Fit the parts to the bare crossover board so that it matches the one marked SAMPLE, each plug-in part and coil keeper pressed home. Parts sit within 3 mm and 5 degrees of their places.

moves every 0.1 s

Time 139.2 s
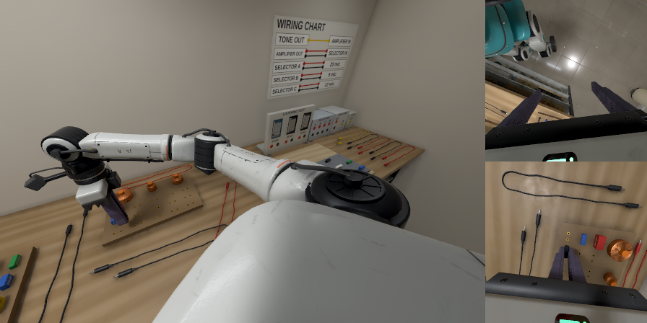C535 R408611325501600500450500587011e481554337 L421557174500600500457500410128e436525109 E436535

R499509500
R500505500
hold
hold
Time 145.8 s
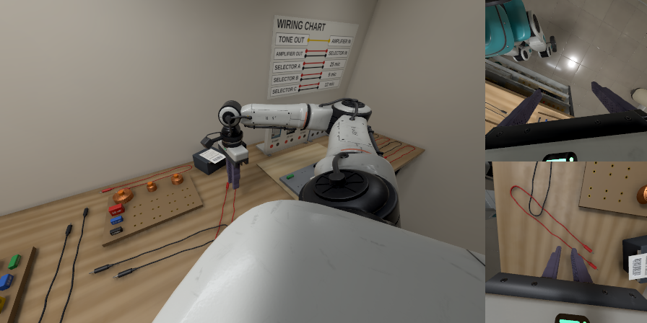C535 R495606362500600500450500587026e569537348 L421557174500600500457500410128e436525109 E436535

R548500521
R548500521
R548500521e526488477
R549500521
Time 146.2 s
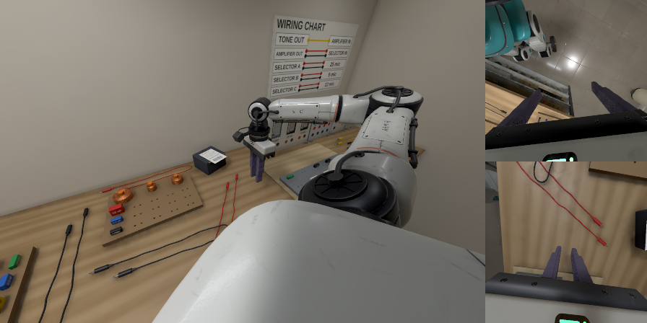C535 R516606372500600500450500587026e583529337 L421557174500600500457500410128e436525109 E436535

R549500521
R548500521
R548501520
R547502520
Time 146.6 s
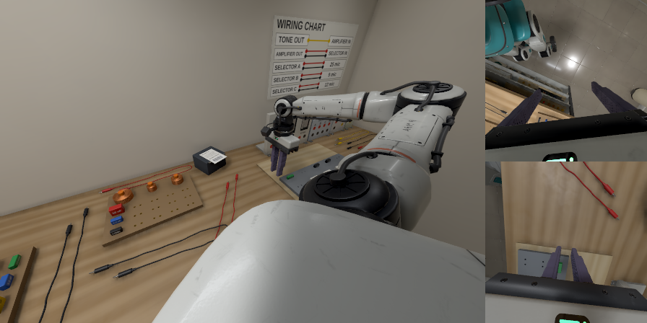C535 R538606381500600500450500587026e590525328 L421557174500600500457500410128e436525109 E436535

R541504518
R532506514
R521508509
R513508505e502505499
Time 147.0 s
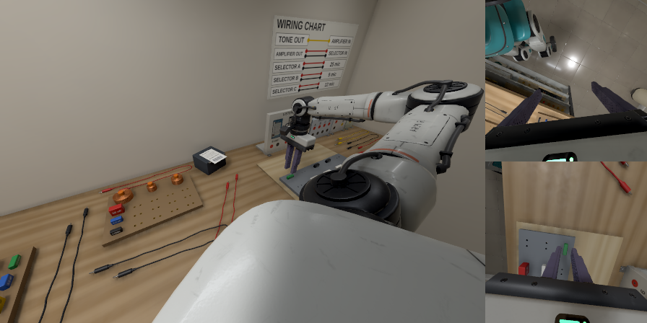C535 R552609387500600500450500587026e592525326 L421557174500600500457500410128e436525109 E436535

R506506503
R501504501
R500502500
hold
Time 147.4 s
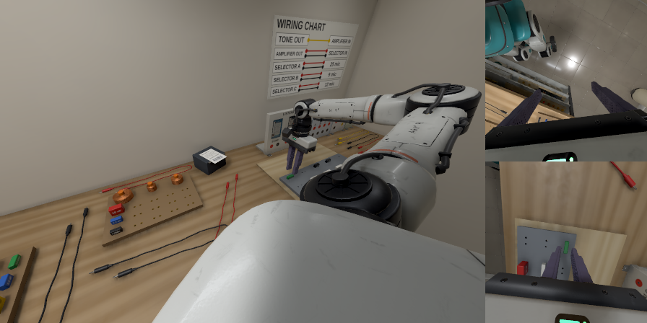C535 R554610388500600500450500587026e592526326 L421557174500600500457500410128e436525109 E436535

hold
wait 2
R500507500
R500515500
R500517500
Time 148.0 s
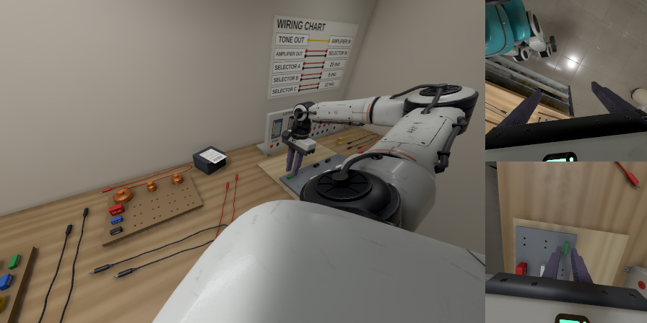C535 R554614388500600500450500587026e592526326 L421557174500600500457500410128e436525109 E436535

R500516500
R500511500
R500506500
hold
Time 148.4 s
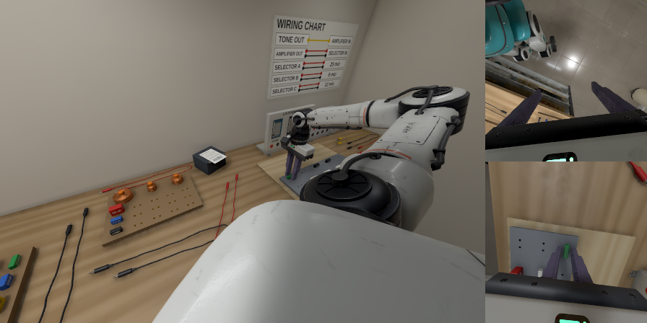C535 R554619388500600500450500587026e591527327 L421557174500600500457500410128e436525109 E436535

R500501500
R500500500500500500474
R500500500
hold
hold
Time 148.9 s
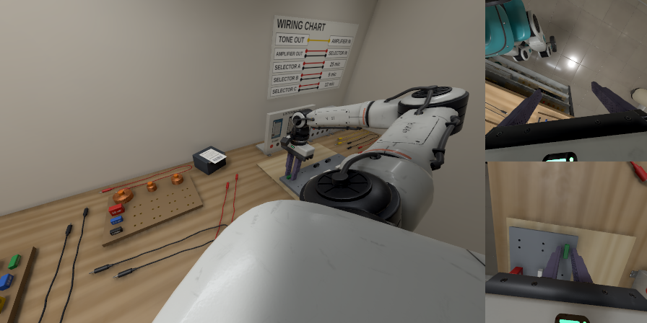C535 R554619388500600500450500587020e591527328 L421557174500600500457500410128e436525109 E436535

hold
hold
hold
hold
R500493500
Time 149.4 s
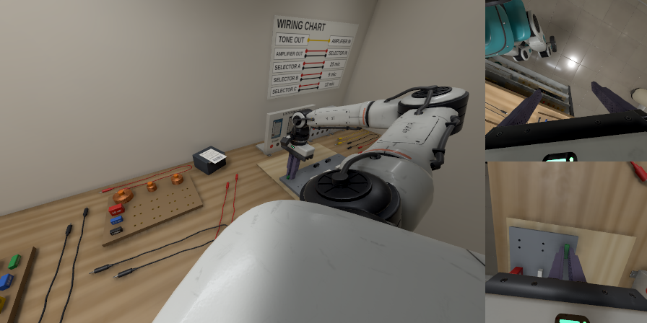C535 R554618388500600500450500587011e591527327 L421557174500600500457500410128e436525109 E436535

R499485500
R495476499
R488469497
R474471493e498498502
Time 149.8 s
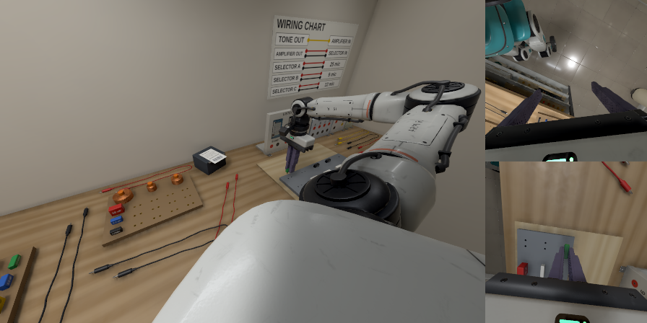C535 R550607387500600500450500587011e592525326 L421557174500600500457500410128e436525109 E436535

R460478490e493503510
R451487489
R449495487
R449499487
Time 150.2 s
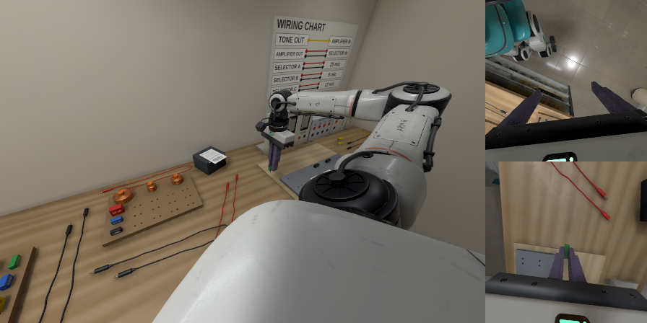C535 R529602382501600500450500587011e587527332 L421557174500600500457500410128e436525109 E436535

R448500488
R448501487
R448500487
R449500487
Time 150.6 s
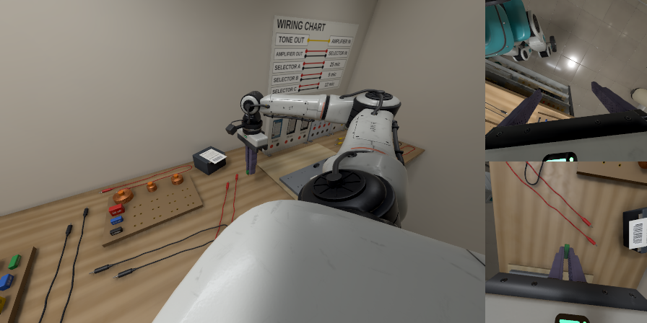C535 R506602376501600500450500587011e575532343 L421557174500600500457500410128e436525109 E436535

R449500488
R448500488
R448500488
R448500488
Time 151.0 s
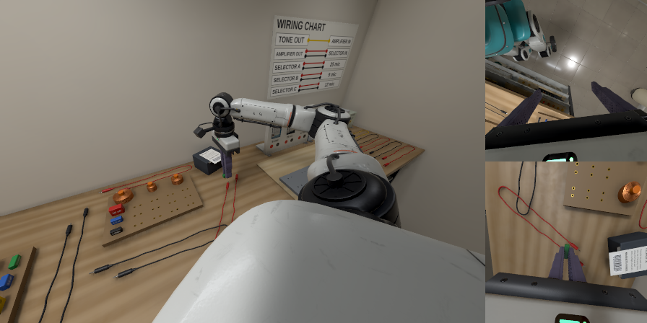C535 R483602370501600500450500587011e558543353 L421557174500600500457500410128e436525109 E436535

R448500487
R449500487e450515509
R449500487
R448500488
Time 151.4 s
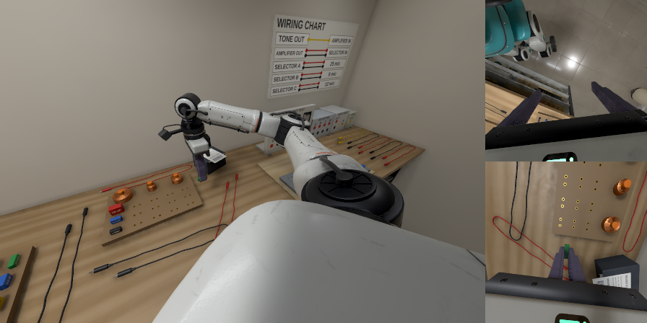C535 R460602364501600500450501587011e536550357 L421557174500600500457500410128e436524109 E436535

R448501487
R449500488
R449500488
R448500488
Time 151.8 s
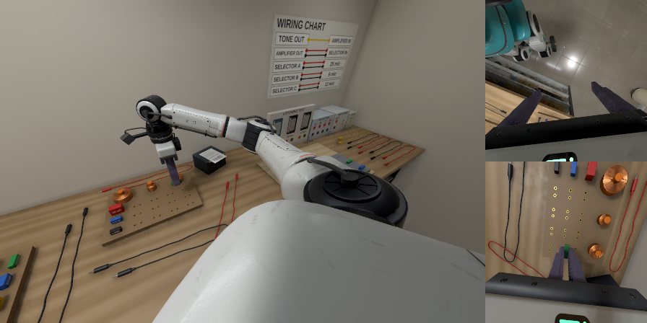C535 R437602359501600499450501587011e512552354 L421557174500600500457500410128e436524109 E436535

R448501487
R449505487
R451510489
R461517492
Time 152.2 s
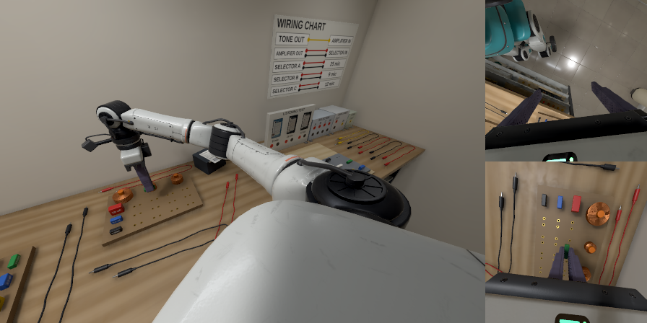C535 R416605353501600499450501587011e490551344 L421557174500600500457500410128e436524109 E436535

R473521494
R485519497
R494514499
R498509500
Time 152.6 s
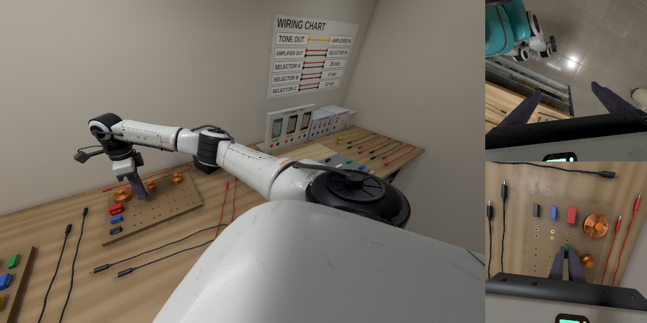C535 R410612352500600500450500587011e483553339 L421557174500600500457500410128e436524109 E436535

R500506500
hold
R500500501
hold
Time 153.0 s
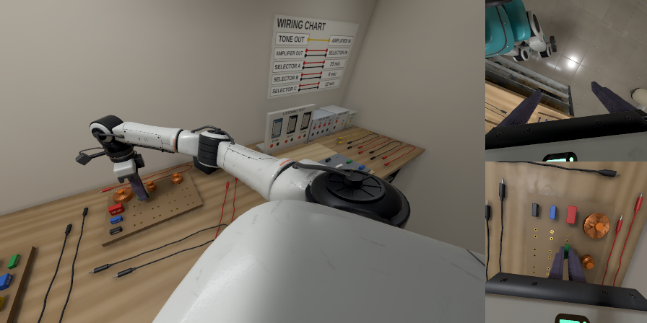C535 R410613352500600500450500587011e483554339 L421557174500600500457500410128e436524109 E436535

hold
hold
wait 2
R490502494
R482503489
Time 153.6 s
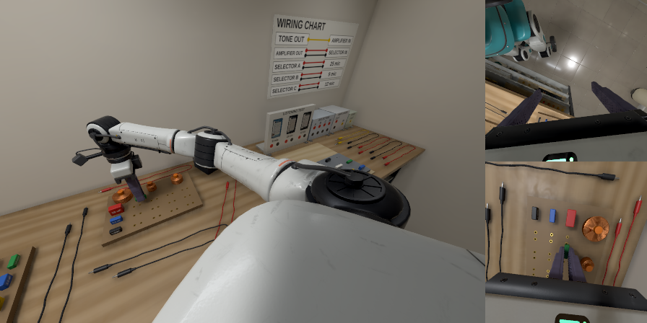C535 R407614350500600500450500587011e481553337 L421557174500600500457500410128e436524109 E436535

R484504490
R491504495
R497504498
R499505500
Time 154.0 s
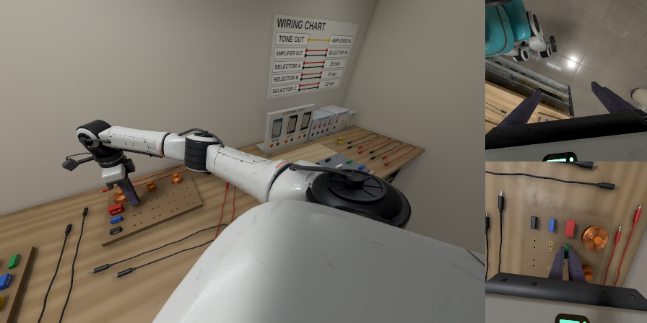C535 R404615348500600500450500587011e477553333 L421557174500600500457500410128e436524109 E436535

R500506500
R500505500
R500505500
R500506500
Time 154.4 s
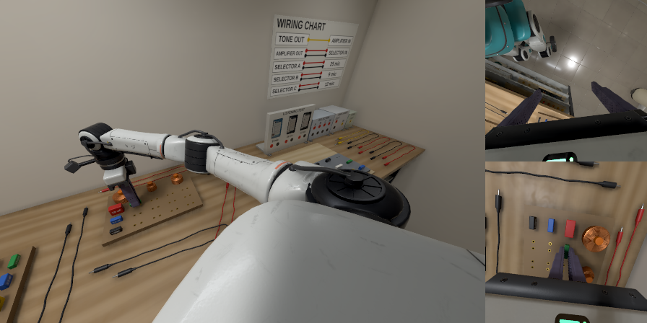C535 R403617348500600500450500587011e477554333 L421557174500600500457500410128e436524109 E436535

R500505500
hold
hold
R500508500
R500513500
